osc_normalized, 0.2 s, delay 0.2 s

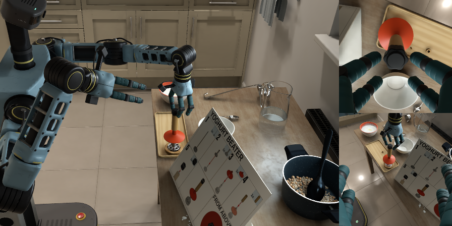R 370 -268 1215, 52 64 -57, 81 -57 11, 112, tips 19 -66 131, 19 66 131, -19 66 131, -19 -66 131. L 581 13 947, 0 0 -100, -32 95 0, 35, tips 19 26 131, 19 -25 131, -19 -26 131, -19 25 131. Base. Camera 403 -1181 1778, 9 81 -58, 100 -9 3

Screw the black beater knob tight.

[0.000, 0.000, 0.000, 0.000, 0.000, 0.000, -1.00, 0.000, 0.000, 0.000, 0.000, 0.000, 0.000, 0.000, 0.000, 0.000, 0.000, 0.000, 0.000, 0.000, 0.000, 0.000, 0.000, 0.000, 0.000, 0.58, 0.000, 0.004, 0.001, 0.000, -0.010, -0.005, 0.000, 0.022, 0.000, 0.000, -0.021, 0.000, 0.000, 0.000, 0.000]
